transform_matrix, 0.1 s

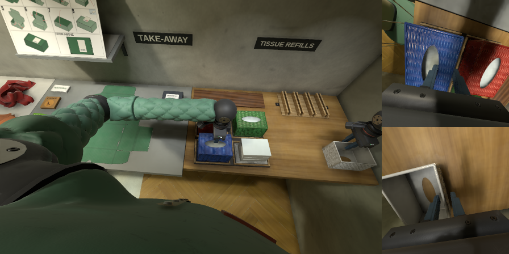R 714 -599 69, 0 0 -100, 98 21 0, 26. L 533 24 121, 2 4 -100, 97 25 3, 36. Base. Camera 129 17 826, 50 16 -85, 30 -95 0
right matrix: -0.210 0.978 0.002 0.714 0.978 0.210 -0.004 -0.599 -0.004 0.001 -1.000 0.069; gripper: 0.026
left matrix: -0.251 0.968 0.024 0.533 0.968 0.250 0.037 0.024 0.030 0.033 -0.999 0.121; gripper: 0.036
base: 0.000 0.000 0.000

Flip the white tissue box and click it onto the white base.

right matrix: -0.211 0.978 0.002 0.714 0.978 0.211 -0.002 -0.599 -0.002 0.001 -1.000 0.069; gripper: 0.000
left matrix: -0.250 0.968 0.023 0.532 0.967 0.249 0.044 0.023 0.036 0.033 -0.999 0.113; gripper: 0.020
